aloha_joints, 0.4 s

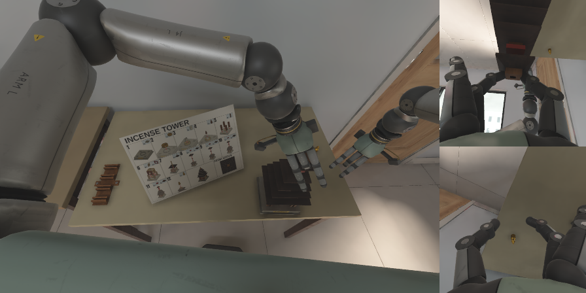R joints 96 57 -124 76 -62 10 -17, 544 -490 112, 0 0 -100, -61 80 0, 46, tips 0 -33 145, 23 102 129, 0 31 147, -23 103 129. L joints 103 7 -98 107 -48 2 18, 412 -205 312, 1 -55 -84, 100 7 -3, 22, tips 0 22 144, 23 -88 141, 0 -18 146, -23 -87 141. Torso joints 806. Base. Camera 127 4 741, 57 5 -82, 9 -100 0
[1.794, 0.123, -1.708, 1.871, -0.832, 0.041, 0.321, 0.18, 0.000, 0.022, 0.144, 0.023, -0.088, 0.141, 0.000, -0.018, 0.146, -0.023, -0.087, 0.141, 1.680, 0.994, -2.166, 1.324, -1.087, 0.175, -0.295, 0.37, 0.000, -0.033, 0.145, 0.023, 0.102, 0.129, 0.000, 0.031, 0.147, -0.023, 0.103, 0.129, 0.806, 0.000, 0.000, 0.000]

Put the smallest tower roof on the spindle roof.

[1.764, 0.120, -1.730, 1.867, -0.816, 0.013, 0.299, 0.06, 0.000, 0.008, 0.140, 0.023, -0.090, 0.139, 0.000, 0.002, 0.137, -0.023, -0.090, 0.139, 1.680, 0.993, -2.166, 1.323, -1.087, 0.176, -0.296, 0.37, 0.000, -0.033, 0.145, 0.023, 0.102, 0.130, 0.000, 0.032, 0.146, -0.023, 0.102, 0.130, 0.806, 0.000, 0.000, 0.000]
